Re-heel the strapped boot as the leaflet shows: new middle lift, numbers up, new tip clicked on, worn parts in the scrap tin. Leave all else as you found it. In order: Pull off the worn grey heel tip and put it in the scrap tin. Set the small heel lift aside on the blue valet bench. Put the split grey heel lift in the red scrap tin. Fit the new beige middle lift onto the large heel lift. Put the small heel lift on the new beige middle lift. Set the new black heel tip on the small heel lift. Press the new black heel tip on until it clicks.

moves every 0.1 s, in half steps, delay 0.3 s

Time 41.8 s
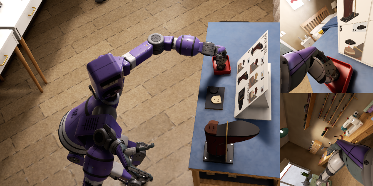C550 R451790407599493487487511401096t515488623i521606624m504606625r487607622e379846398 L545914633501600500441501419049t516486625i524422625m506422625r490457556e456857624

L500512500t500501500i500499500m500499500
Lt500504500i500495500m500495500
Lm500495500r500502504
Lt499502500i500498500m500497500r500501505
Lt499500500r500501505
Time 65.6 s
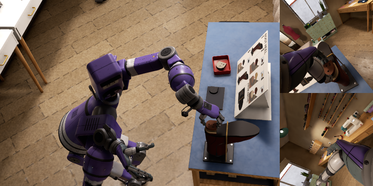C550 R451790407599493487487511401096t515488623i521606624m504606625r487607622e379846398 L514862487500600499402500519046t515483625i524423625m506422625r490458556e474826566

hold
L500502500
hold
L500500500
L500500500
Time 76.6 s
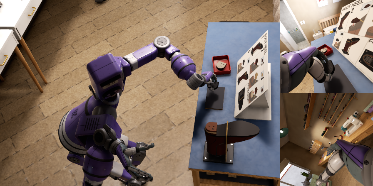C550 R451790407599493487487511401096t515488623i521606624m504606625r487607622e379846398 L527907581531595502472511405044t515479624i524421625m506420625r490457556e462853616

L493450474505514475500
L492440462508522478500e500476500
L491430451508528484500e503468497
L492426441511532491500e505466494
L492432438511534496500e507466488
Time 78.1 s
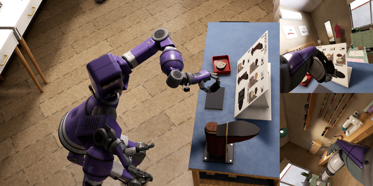C550 R451790407599493487487511401096t515488623i521606624m504606625r487607622e379846398 L522864541550586489420540455044t515479624i524421625m506420625r490457556e466833609

L496474434514530517500
L496476434516528521500
L497480435515526523500
L496482436515524526500e511474444
L496484436515522526500e509472437
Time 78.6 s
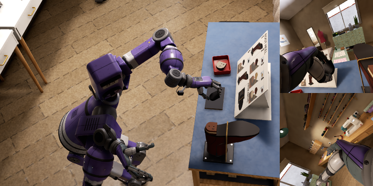C550 R451790408599493487487511401096t515488623i521606624m504606625r487607622e379846398 L521856524539591485409537484044t515479624i524421625m506420625r490457556e468827602

L497486432515522526500
L497490435514520524500
L496492439513518522500
L495496446510514516500
L496498458505508509500
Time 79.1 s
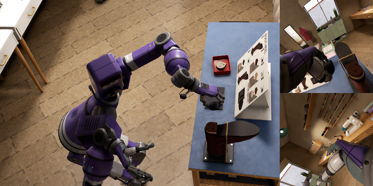C550 R451790407599493487487511401096t515488623i521606624m504606625r487607622e379846398 L519852506514599493401514509044t515479624i524421625m506420625r490457556e471821585

L498498477502504504500
hold
hold
hold
hold
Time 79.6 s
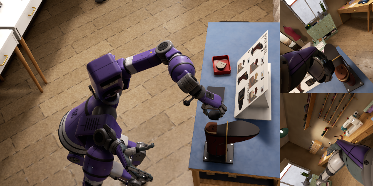C550 R451790407599493487487511401096t515488623i521606624m504606625r487607622e379846398 L517851494499600500402499521044t515479624i524421625m506420625r490457556e472819569

L493504486
L486510476500498500500
L482528472500494500500e500502479
L485544474498494499500e502508486
L490542484498496499500
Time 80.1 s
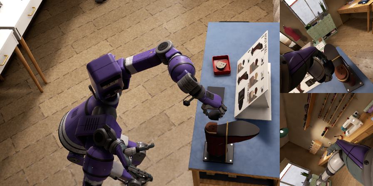C550 R451790408599493487487511401096t515488623i521606624m504606625r487607622e379846398 L517851493500600500402500521044t515479624i524421625m506420625r490457556e472819569

L497534495
L500522500
L500514500
L500510500
L500508500
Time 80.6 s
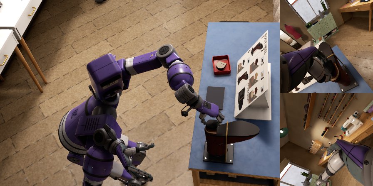C550 R451790407599493487487511401096t515488623i521606624m504606625r487607622e379846398 L514861487500600499401501517044t515479624i524421625m506420625r490457556e472823566

L500506500
L500504500
L500504500
hold
hold
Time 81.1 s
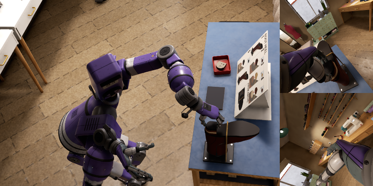C550 R451790407599493487487511401096t515488623i521606624m504606625r487607622e379846398 L514863487501600499401501517044t515479624i524421625m506420625r490457556e473824566

hold
L500502500t503477494r500499500
Lt501488498i499506500m500506499
Lt499500500i500501500m500501500r500501500
Lt500501500i500499500m500499500r500501500
L500502500t500501500i500498500m500498500
Lt500501500i500498500m500498500
Lt500502500i500498500m500498500
L500496500t500508500i500495500m500495500r500500502
L500490500t501509500r500501505
L500484500500502500500i500498500m500498500r500502506
L500482500501506498500m500501500r500502506
L492484504503506500500r500501505
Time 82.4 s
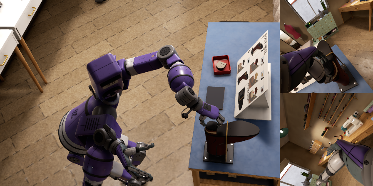C550 R451790407599493487487511401096t515488623i521606624m504606625r487607622e379846398 L514863487500600499401500517056t514486624i524416625m506415625r490458557e473823566

L479490506
L468496507
L465502507r500500501
L472506505
L483510504
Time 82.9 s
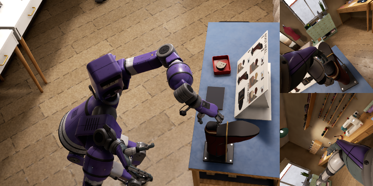C550 R451790407599493487487511401096t515488623i521606624m504606625r487607622e379846398 L512859488501600501402500520061t515491624i524415625m506415625r490460565e472822567

L493514502
L497516500
L498522499e502506504
L498530499e503510503
L500538500e504514501
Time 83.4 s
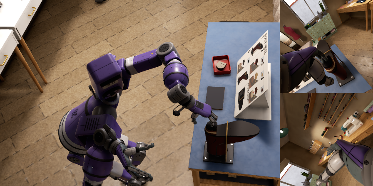C550 R451790407599493487488511401096t515488623i521606624m504606625r487607622e379846398 L505861489501600500402501520061t515491624i524415625m506415625r490460566e472822569

L500544500502502507500
L500544500m500501502
Li501500501
L501536498
L498524499m501500503
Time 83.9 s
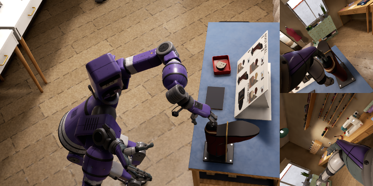C550 R450790408599493487488511401096t515488623i521606624m504606625r487607622e379846398 L505862489505600498402505520061t515491624i523415625m506415624r490460566e473822571

L498510499i501500501
L500498497i501500501
L508490496
L521488494
L532492493i500500499m500500499
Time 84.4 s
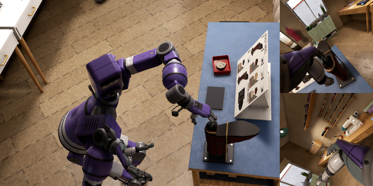C550 R451790408599493487487511401096t515488623i521606624m504606625r487607622e379846398 L505861489503600500402503520061t515491624i524415626m506415625r490460566e472822570

L538498492
L535506493
L522516495
L510520498t500497500i499502500m500502499e501504498
L503518500t500491500i499505500m500505499r500500499
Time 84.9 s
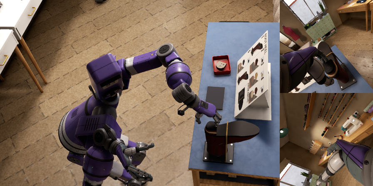C550 R451790407599493487487511401096t515488623i521606624m504606625r487607622e379846398 L511859488500600500402500521061t515491624i524415625m507415626r490460566e472822567

L500512500t500496500m500504500r500500501
L500508500t500492500i500504500m500504500r500500499
Lt500501500i500501500m500501500r500500501
hold
Li500502500m500502500
